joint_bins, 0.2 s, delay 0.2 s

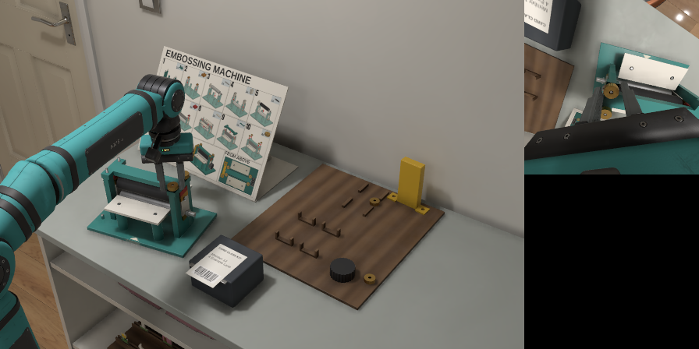R joints 10 -12 104 -1 87 -29, 530 -84 164, 0 -1 -100, -32 95 -1, 32. Base. Camera -660 -690 1117, 77 26 -58, 29 -96 -3

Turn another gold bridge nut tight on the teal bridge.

128 127 128 127 127 46 73 128 128 128
